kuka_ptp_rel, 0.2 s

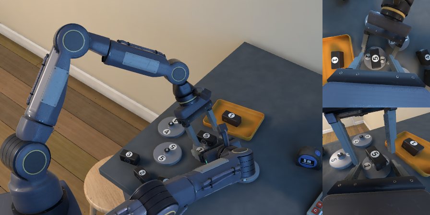R joints -22 92 -4 26 48 69 79, 584 248 888, -22 82 -53, 97 26 0, 89. L joints 30 40 24 83 -9 46 -68, 580 256 934, 26 -42 -87, -85 -52 0, 73. Torso joints 524. Camera 357 -824 2162, 7 71 -70, 97 -20 -11

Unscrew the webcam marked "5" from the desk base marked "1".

R: PTP_REL {A1 0.00, A2 -0.04, A3 0.01, A4 0.07, A5 0.00, A6 -0.02, A7 -0.03}
R: GRIP(73.2)
L: PTP_REL {A1 0.33, A2 5.93, A3 3.74, A4 -10.20, A5 -2.87, A6 14.66, A7 -15.38}
